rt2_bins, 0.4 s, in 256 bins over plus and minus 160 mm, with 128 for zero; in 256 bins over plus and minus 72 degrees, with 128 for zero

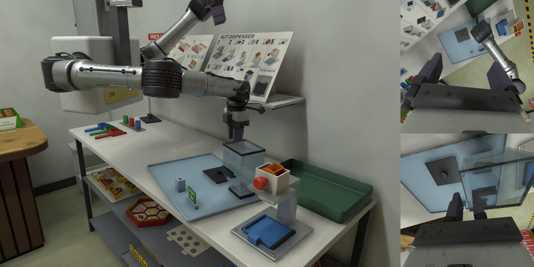R 545 54 212, 0 0 -100, 75 -66 0, 22. L 464 89 621, 24 9 -97, 34 -94 0, 93. Base. Camera 799 -892 545, -37 88 -31, 92 38 -1

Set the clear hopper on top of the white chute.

0 127 128 101 128 128 128 196 128 129 128 128 128 128 2 128 128 128
